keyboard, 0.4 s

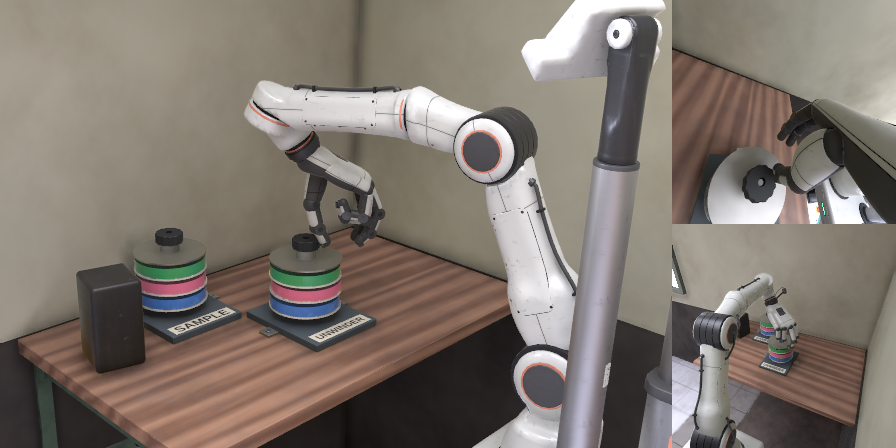R 18 584 1542, -1 100 1, 94 0 34, 46, tips 17 40 174, 34 107 178, 9 107 178, -14 57 94, -31 55 84. Base. Camera 757, 1 34 94, 100 -2 0

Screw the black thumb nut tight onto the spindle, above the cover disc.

> a32 f1 s7 z19 thumb 4 -11 1
